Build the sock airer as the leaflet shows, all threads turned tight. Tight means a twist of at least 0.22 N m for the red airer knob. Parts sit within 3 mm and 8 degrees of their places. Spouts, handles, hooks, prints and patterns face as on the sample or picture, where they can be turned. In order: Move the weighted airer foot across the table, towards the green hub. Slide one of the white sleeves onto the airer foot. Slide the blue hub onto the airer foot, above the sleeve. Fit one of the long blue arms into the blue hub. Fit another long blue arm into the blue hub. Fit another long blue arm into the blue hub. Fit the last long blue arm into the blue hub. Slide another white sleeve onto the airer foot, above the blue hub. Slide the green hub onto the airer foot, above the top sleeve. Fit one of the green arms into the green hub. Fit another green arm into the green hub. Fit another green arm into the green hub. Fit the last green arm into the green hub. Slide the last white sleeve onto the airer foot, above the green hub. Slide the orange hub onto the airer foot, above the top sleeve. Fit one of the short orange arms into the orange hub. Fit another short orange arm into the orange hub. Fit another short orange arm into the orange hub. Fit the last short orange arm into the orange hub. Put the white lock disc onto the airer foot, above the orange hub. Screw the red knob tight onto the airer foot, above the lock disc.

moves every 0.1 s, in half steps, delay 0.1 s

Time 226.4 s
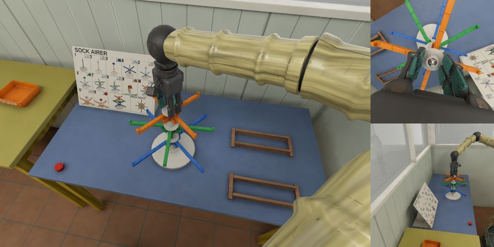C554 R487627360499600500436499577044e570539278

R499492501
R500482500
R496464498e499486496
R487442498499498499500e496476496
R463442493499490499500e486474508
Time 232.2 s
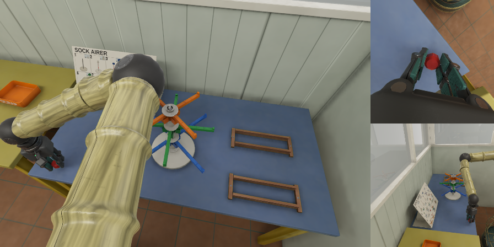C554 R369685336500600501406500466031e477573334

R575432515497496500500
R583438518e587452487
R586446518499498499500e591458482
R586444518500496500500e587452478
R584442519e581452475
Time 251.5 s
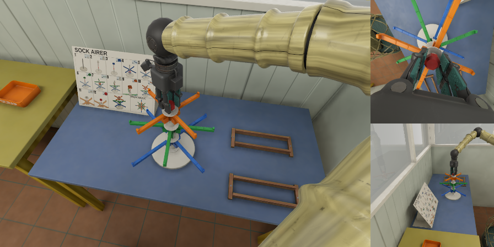C554 R487623360499600500582500557031e565523278

R501498499499604499500
R501498499499604499500e487474501
R499498499499604499500
R499498499499604499500e483472502
R499498499499604499500
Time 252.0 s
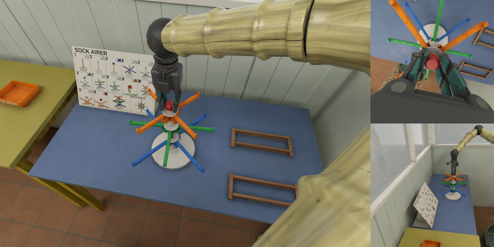C554 R487623360499600500593501462031e561517279

R499498499499604499500e480470502
R499498499499604499500e480472502
R500498500499604499500
R500498500499582499500e479470504
R500498500499542499500
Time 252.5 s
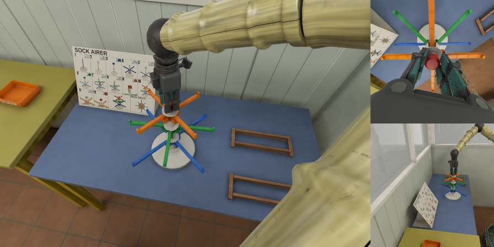C554 R487624360499600501521501402031e556509279

hold
hold
R500498500499500499513
hold
hold
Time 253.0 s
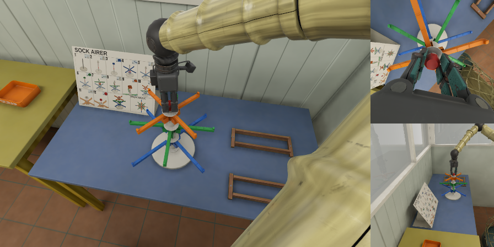C554 R487623360500600500510500401039e555508279

hold
R499500499500494500500
R497500500500460500500e513516499
R497500500500420500500
R500502500500400500500e524534496
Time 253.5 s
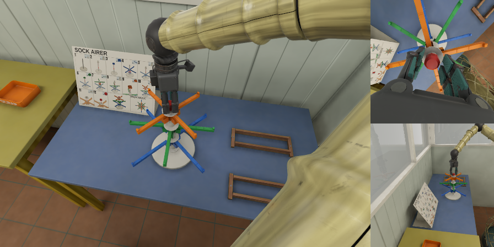C554 R487623360500600500531500405044e557511279

R500500500500396500500
R500500500499396501500e521532496
R499498499499398501500e520532498
R499500499500396500500e518530499
R500500500500396500500
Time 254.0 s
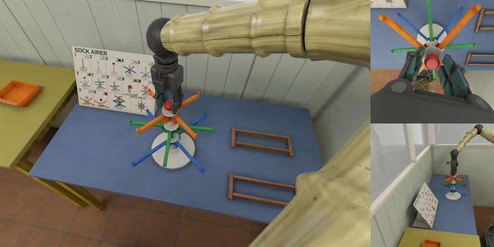C554 R487623360500600500597500474044e563519279

R500502500500398500500e513526499
R497500500500396500500
R499500499500396500500e513526499
R499498501500396500500
R500500500500396500500e511526500
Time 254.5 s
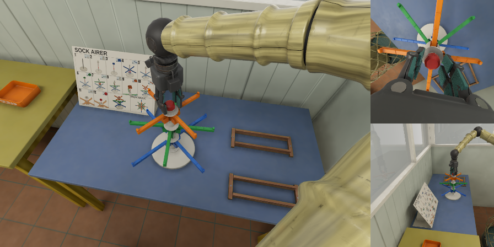C554 R487623360500600500575500567044e566526279

R499500499500396500500
R499500499499398501500e510522499
R500500500500398500500
R500500500500396500500e507518499
R497498500500396500500
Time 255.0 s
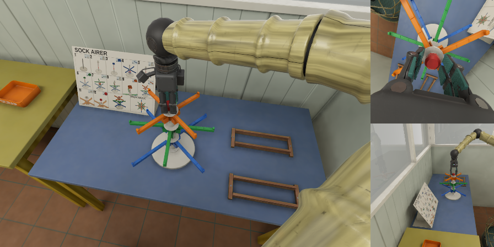C554 R487623360500600500485500599044e568531278

R497500500500396500500e507518499
R499500501500396500500
R500500500500398500500e507518499
R500500500500398500500
R499500499499400501500e506518500
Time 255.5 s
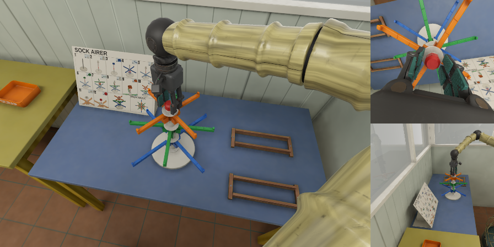C554 R487623360500600500409500542044e570535278

R499498499499402501500
R500500500500402500500e506518500
R500500500500424500500
R500500500500464500500
R499498501
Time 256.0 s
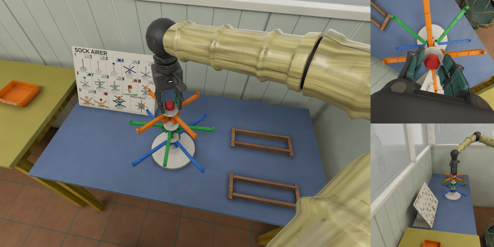C554 R487624360500600500407500463044e571539278

hold
R499500499500500500460
R499500499500500500460
R500500500500500500460
R499498501500500500490
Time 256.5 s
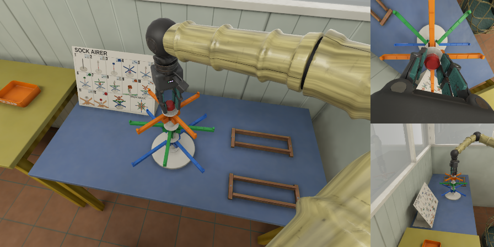C554 R487624360500600500408500462031e571539278

R499500501500522500490
R499500501500564500490e497492500
R499500501500592500500e497492500
R500500500501598499500
R500500500501600499500e496488501
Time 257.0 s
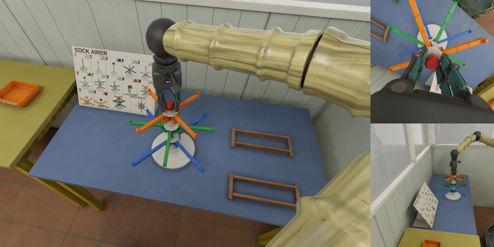C554 R487624360500600500401500511031e570536278

R500500500500600500500
R501500501500600500500e493484501
R501500501499600499500e493484501
R503500500499602499500e494484500
R503500500499604499500e494482500
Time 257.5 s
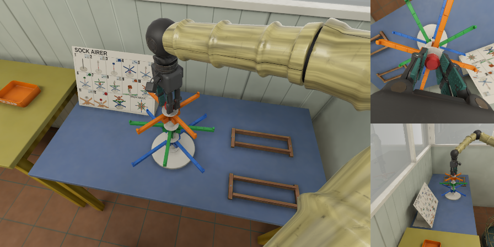C554 R487624360499600500451500587031e569533278

R503500500500604497500e493482501
R501500499500606497500
R503500500499606499500e490476501
R501500499499604499500e493482501
R501500499499602499500
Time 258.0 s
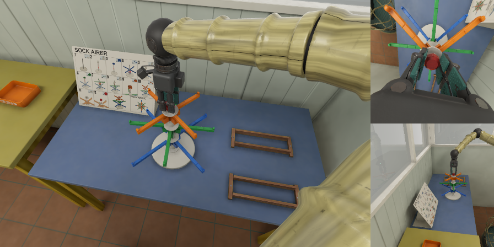C554 R487624360500600500547500588031e566527278

R503500497499604499500e490478501
R503500497499604499500
R500500497499604499500e487476501
R500500497500604500500
R500500497500604500500e487476501
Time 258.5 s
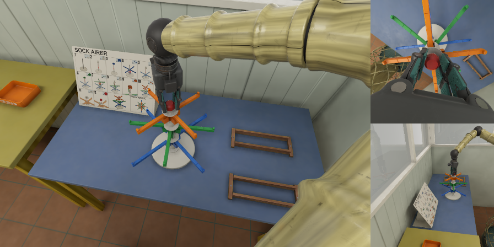C554 R487624360500600501600500509031e563521279

R500500497499604499500e486476502
R500500497499604499500e483474502
R499500499499604499500
R499500499499602499500e480468502
R499500499499604499500e482472504
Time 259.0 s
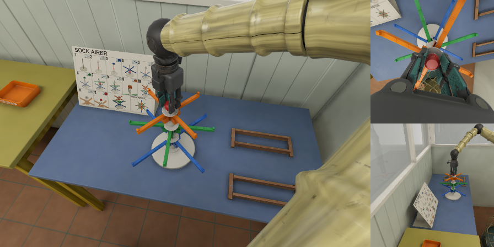C554 R487624360500600501562501422031e559513279

R499500499499596499500
R499500499499560499500
hold
hold
R499500499500500500500
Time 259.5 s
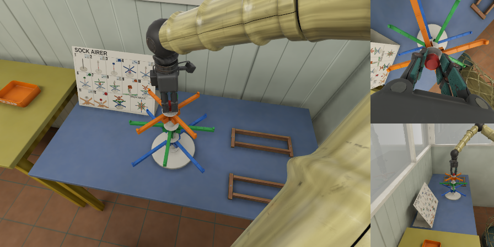C554 R487624360500600501510501401031e555508279

hold
hold
R497500500500500500513
hold
hold
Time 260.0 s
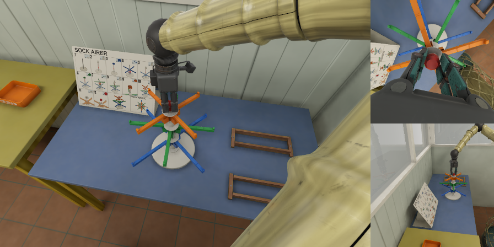C554 R487624360500600501510501401043e555508280

R500498500
R500498500500492500500e507508499
R500498500500456500500e516522499
R500500500500416500500
R500500500500398500500e520530498
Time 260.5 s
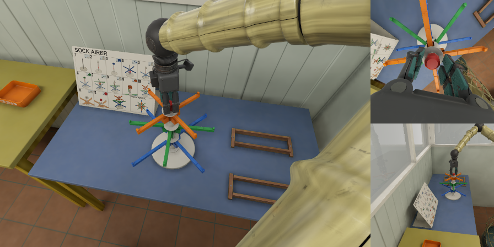C554 R487624360500600501542501409044e558512279

R499500499500396500500e521536499
R499500499499396501500e520534498
R500502500500396500500e516528499
R500500500500398500500e514528500
R497498500500398500500e514528500
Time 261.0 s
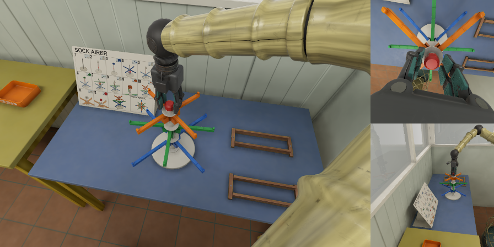C554 R487624360500600500599500485044e563520279

R499500501500396500500
R500502500500396500500e511524500
R499500499500396500500e513526499
R499500499500396500500
R499500501500396500500e508522500
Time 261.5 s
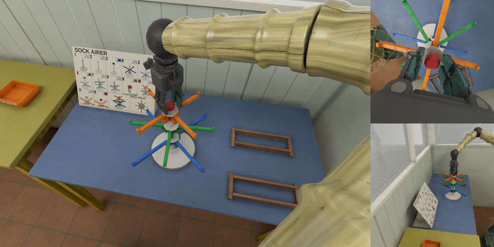C554 R487624360500600500566500575044e566526278

R499498501500398500500
R499500499500396500500e510522499
R499500499500396500500
R500500500500396500500e508522500
R500500500500396500500
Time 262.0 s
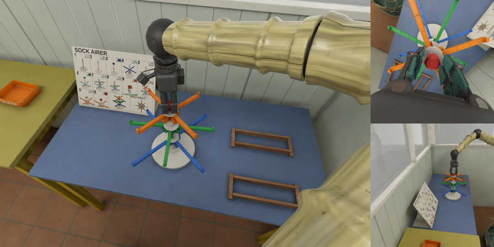C554 R487624360500600500473500596044e568532278

R499500499500398500500e507518499
R499498499500398500500
R500500500500400500500e506518500
R499500501500402500500
R499500501500402500500e503512500
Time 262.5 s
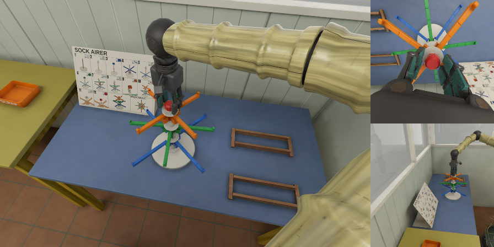C554 R487624360500600500406500533044e570536278

R499500499500400500500e504514499
R499500499500402500500e506518500
R500498500500424500500
R500500500500464500500
hold
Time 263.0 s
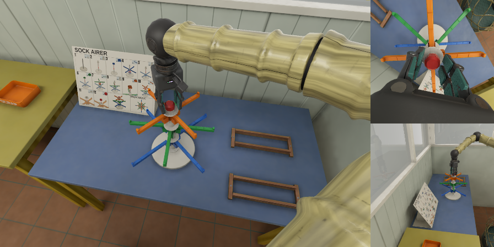C554 R487624360500600501408500462044e571539278

hold
R499498501500500500460
R500498500500500500460
R500500500500500500460
R500500500500500500469
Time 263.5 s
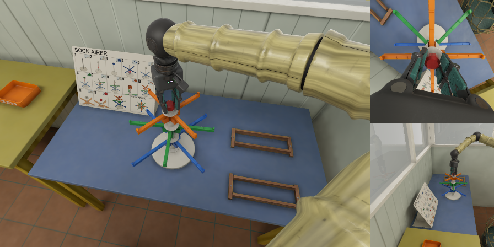C554 R487624360500600501408500461031e571539278

hold
hold
R500500500500524500500
R500500500500564500500e496494501
R500500500500590500500e496494501
R500500500500598500500
